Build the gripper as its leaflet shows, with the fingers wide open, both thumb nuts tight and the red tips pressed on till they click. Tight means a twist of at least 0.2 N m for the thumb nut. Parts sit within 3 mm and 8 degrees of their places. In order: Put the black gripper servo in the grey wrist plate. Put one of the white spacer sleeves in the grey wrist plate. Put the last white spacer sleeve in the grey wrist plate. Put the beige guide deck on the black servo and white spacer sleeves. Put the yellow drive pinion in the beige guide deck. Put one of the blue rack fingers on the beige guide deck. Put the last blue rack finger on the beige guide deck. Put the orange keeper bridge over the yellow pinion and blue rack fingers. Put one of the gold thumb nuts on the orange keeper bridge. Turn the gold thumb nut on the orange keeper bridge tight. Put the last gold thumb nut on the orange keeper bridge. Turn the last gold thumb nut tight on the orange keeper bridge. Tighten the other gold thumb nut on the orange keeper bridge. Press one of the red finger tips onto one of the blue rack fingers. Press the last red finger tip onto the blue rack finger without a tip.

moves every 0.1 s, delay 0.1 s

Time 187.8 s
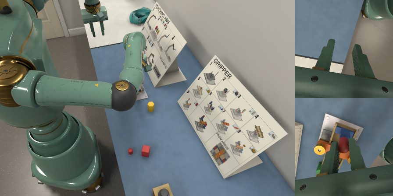C551 R481678428500600501439500421018e474620355 L434650479500600500405500469033e398604541

R498503497
R497503498
R496503498
R496503499
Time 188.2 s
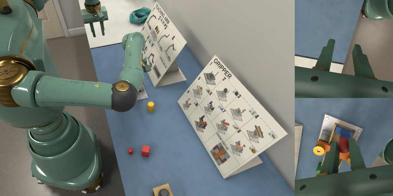C551 R481678427500600501439501421018e474620355 L434650479500600500405500469033e398604541

R496503499
R496503500
R496504501
R496503501
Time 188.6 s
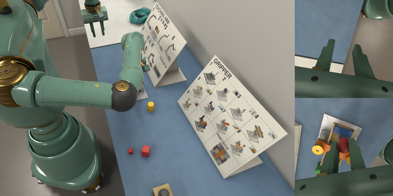C551 R480678427500600500438500421018e474620355 L434650479500600500405500470033e398604541

R496503502
R496503503
R496503504
R497503504
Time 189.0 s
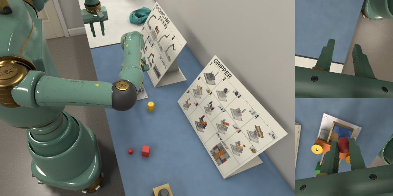C551 R479678428500600500438500421018e474620356 L434650479500600500405500469033e398604541

R498502503
R498502502
R500503501
hold
